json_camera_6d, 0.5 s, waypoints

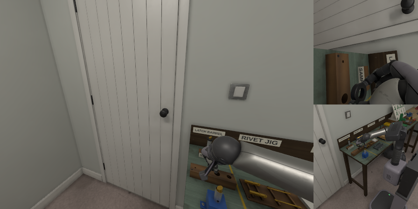R 224 250 426, 38 86 33, -18 -28 94, 16, tips 13 18 105, 13 57 105, 5 36 57, -8 35 50. Base. Camera 488, 0 -96 -28
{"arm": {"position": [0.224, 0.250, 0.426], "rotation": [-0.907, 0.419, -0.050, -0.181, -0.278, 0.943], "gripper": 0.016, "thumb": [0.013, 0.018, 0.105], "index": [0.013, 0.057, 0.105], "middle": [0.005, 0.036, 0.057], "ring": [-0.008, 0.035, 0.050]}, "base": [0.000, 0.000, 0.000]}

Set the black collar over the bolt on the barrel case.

{"arm": {"position": [0.214, 0.264, 0.353], "rotation": [-0.907, 0.419, -0.051, -0.180, -0.274, 0.945], "gripper": 0.001, "thumb": [0.014, 0.026, 0.104], "index": [0.014, 0.049, 0.103], "middle": [0.005, 0.037, 0.056], "ring": [-0.008, 0.035, 0.050]}, "base": [0.000, 0.000, 0.000]}
